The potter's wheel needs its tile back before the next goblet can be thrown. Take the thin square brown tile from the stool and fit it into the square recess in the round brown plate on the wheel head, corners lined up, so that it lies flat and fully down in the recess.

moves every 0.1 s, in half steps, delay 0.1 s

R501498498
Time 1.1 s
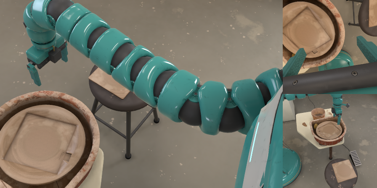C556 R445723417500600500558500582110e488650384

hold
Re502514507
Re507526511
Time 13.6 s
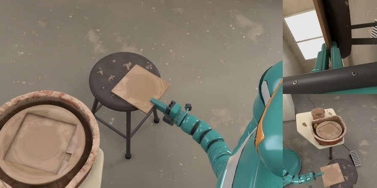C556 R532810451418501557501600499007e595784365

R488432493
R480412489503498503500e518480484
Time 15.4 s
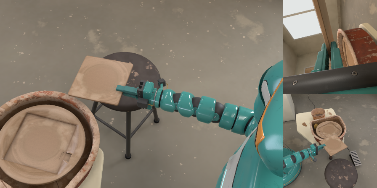C556 R495756426405512529512599498007e607750386

R478480482503496500500e481510498
R464482465501494496500e465518489
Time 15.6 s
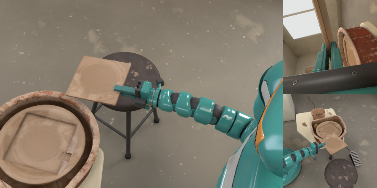C556 R493754424405513528513599499007e605751386

R441470446501494493500e436526481
R426468432499494492500e418524477
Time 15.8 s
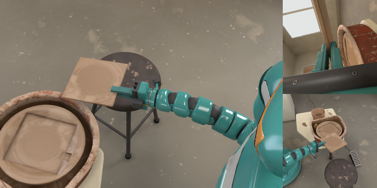C556 R489753420405516526516599499007e598755384

R421470425500496490500e404524466
R423480424499498489500e399522456
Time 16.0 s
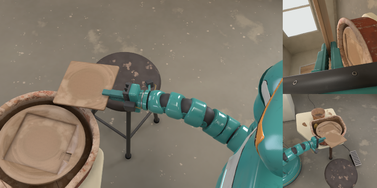C556 R480750413405520524520598498007e588757380

R424484422499500489500e400514452
R426494419499500489500e407506453
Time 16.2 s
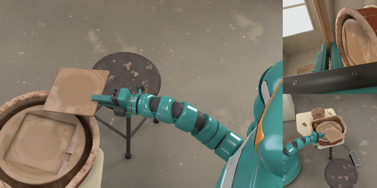C556 R472748405406525524525597497007e577759375

R428504418498498490500e417502453
R432514416498498490500e423504445
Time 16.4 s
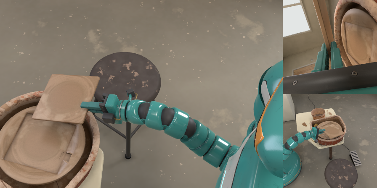C556 R464748397408529524529596496007e567759370

R437520415498500490500e428504436
R443530418498500490500
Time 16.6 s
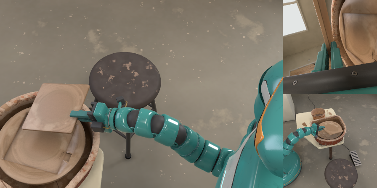C556 R457750389409533524533594495007e559759363

R448536424499498492500
R463540441
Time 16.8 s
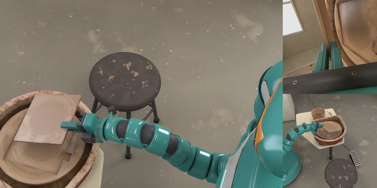C556 R451754380410537523537593494007e554760357

R479540462
R492528481
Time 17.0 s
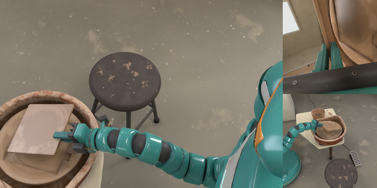C556 R447758375411539523538592494007e552762353

hold
R501500498
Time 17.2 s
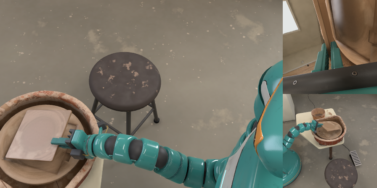C556 R447761373411539523538592494007e553762352

hold
hold
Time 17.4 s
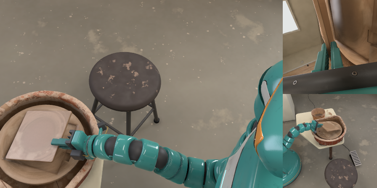C556 R447761373411539523538592494007e553762352

R500506500502502501500
R499516502
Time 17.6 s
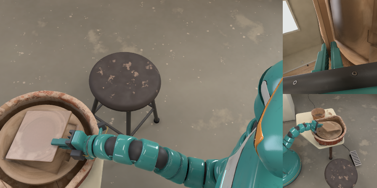C556 R447761373411539523538592494007e553762352

R497518500502502501500
R497514500
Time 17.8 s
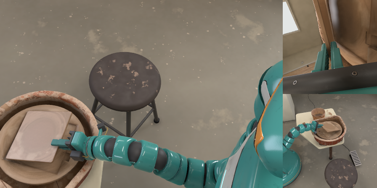C556 R446764374411538524538592494007e553763352

R495506496
R495502496
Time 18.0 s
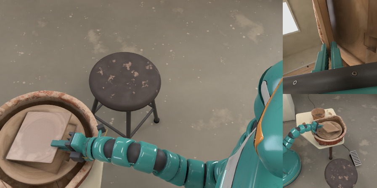C556 R446765374411539524538592494007e553764351

R495500496499502502500
R495502496
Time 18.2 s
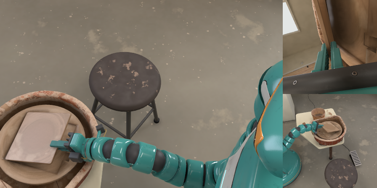C556 R445765374411539524538592493007e552764351

R497502497497502503500
R497504500e500504503
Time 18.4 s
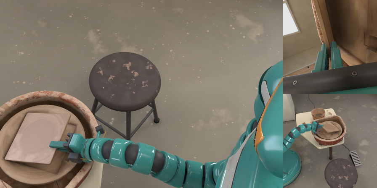C556 R444766373411539525538592492007e552764350

R496502502499500502500e498502509
Re495500506
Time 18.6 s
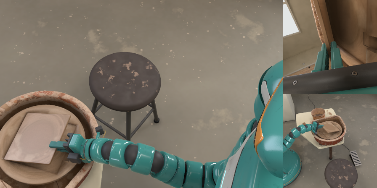C556 R444766374411538524537592491007e552764351

R498498499
hold
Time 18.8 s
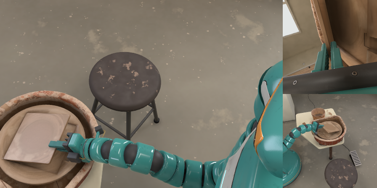C556 R444766374411538524537592491007e552764351

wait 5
R500498497
hold
hold
R500500497500500500540
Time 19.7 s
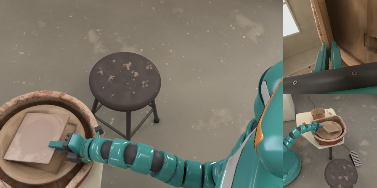C556 R444766374411538525537592491007e551764350

R500500497500500500540
R500500497500500500540
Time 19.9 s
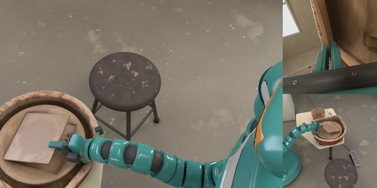C556 R444766374411538525537592491007e551764350

R500498500500500500540
R500498500501500498540
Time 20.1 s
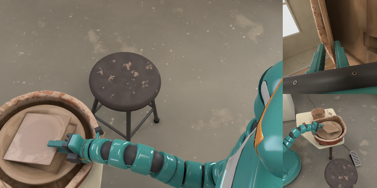C556 R444767374411538525537592490042e551764350

R501498498501500498522
hold
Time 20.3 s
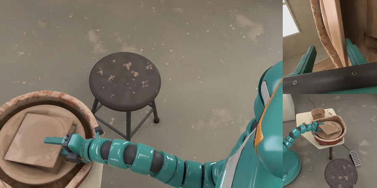C556 R444766374411539525538592491065e551764350

hold
R498504499498498493500
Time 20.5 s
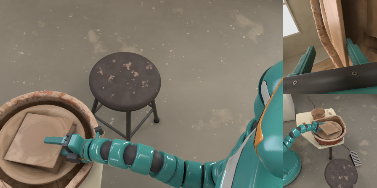C556 R444766374411539525538592491065e551764350

R496512499492496481500
R496520499490498468500
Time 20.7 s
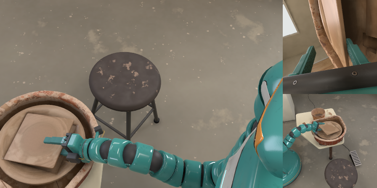C556 R444768374414545523544589489065e549763352

R500520497491498464500
R503520497491500464500
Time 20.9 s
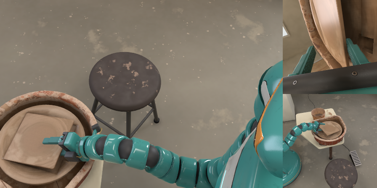C556 R443770374420556521555583486065e544760353

R505522497489500466500
R507518495493500468500
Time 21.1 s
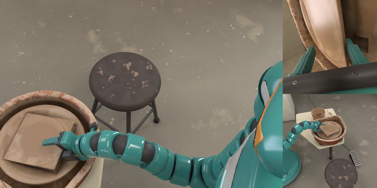C556 R444773374428567518564575483065e538757354

R508514496494500472500e462474515
R508512496495500478500
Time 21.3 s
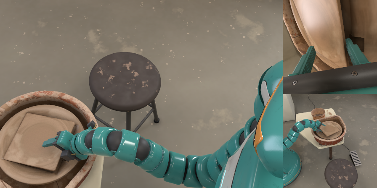C556 R445775373435574517572567482065e534754355

R508508496495500483500
R507506498
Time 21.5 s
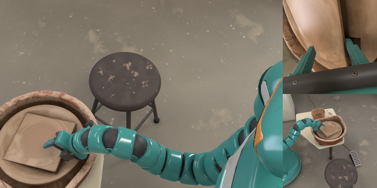C556 R445776373439578516576563481065e532752356

R504502498
hold
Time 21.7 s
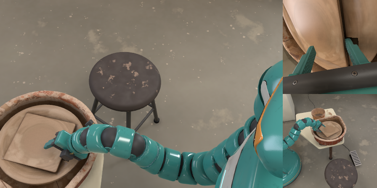C556 R446777373440579515576562481065e532752356

hold
hold
R503498497
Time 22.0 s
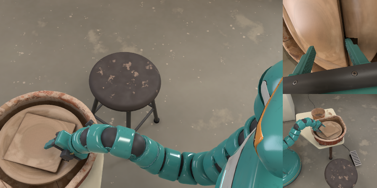C556 R446777373440579515576561481065e532752356

R507498498
R508498496
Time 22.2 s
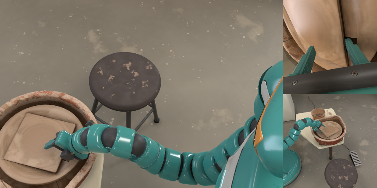C556 R447777373440579515576561481064e533752356

R508494496
R509484495
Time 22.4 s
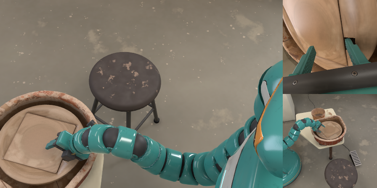C556 R447776373440579515576561481064e533753356

R508472496
R505454497502500504500
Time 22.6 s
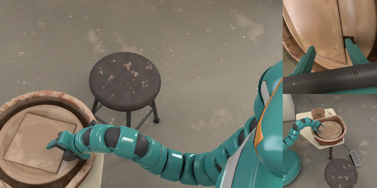C556 R448774372440579515576562481064e533752355

R501440498502500507500
R500426500503500513500
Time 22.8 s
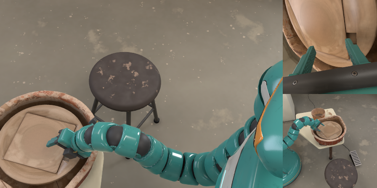C556 R449768372438577516575564481064e533750355

R497416500503500515500
R498418499504500514500
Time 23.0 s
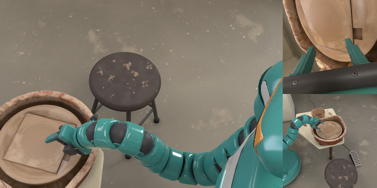C556 R449759372434573517571568482064e532747355

R498428499504500511500
R498442499502500510500e494482508
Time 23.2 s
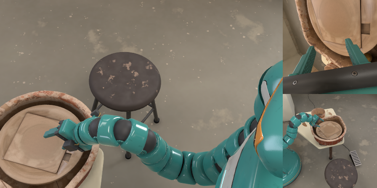C556 R449751372431570517568571483064e531745355

R498458499502500507500
R501480498502500504500
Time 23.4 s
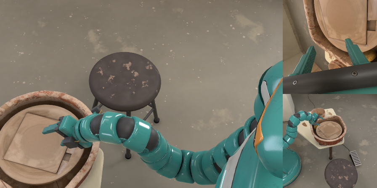C556 R448746372429568518566574483064e531743356

hold
hold
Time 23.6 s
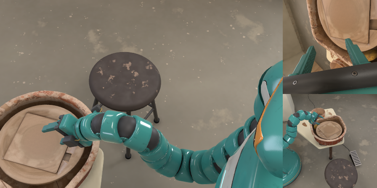C556 R449746372428567518565574484064e531743356

R498500499
hold
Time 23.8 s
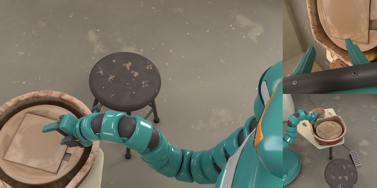C556 R448746372428567518565574484064e531743356

hold
hold
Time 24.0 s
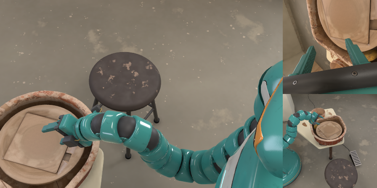C556 R448746372428567518565574484064e531743356

hold
hold
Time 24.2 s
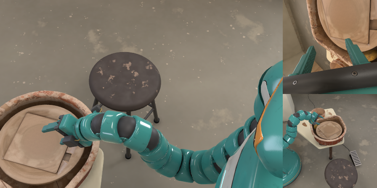C556 R448746372428567518565574484064e531743356

hold
hold
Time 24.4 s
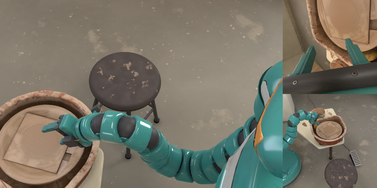C556 R448746372428567518565574484064e531743356

hold
hold
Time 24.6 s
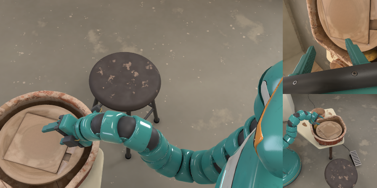C556 R448746372428567518565574484064e531743356

done
